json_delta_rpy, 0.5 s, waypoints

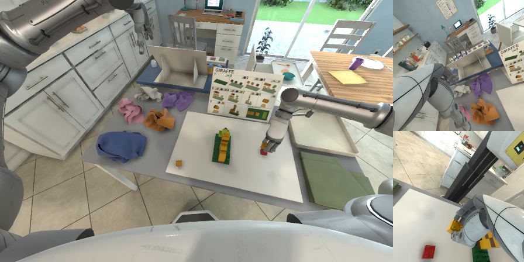R 441 -373 152, 0 -2 -100, -82 57 -1, 26, tips 15 30 134, 25 72 135, 6 72 135, -11 47 60. L 688 140 515, 0 0 -100, -100 0 0, 104, tips 9 10 133, 25 -112 135, 6 -113 135, -11 -113 131. Base. Camera 130 -6 724, 59 -4 -81, -6 -100 0

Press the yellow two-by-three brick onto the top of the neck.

{"right": {"position": {"x": 37.2, "y": 117.6, "z": 55.2}, "rotation": {"roll": 0.9, "pitch": -0.2, "yaw": -42.4}, "grip": 0.11, "thumb": {"thumb_x": 1.0, "thumb_y": 30.0, "thumb_z": -11.0}, "index": {"index_x": -2.0, "index_y": -16.0, "index_z": -5.0}, "middle": {"middle_x": -0.4, "middle_y": -14.8, "middle_z": -6.0}, "ring": {"ring_x": 0.0, "ring_y": 0.1, "ring_z": 0.0}}, "left": {"position": {"x": 0.2, "y": 0.0, "z": 0.2}, "rotation": {"roll": -0.1, "pitch": 0.0, "yaw": 0.0}}, "base": {"forward": 0.0, "left": 0.1, "turn_left": 0.0}}
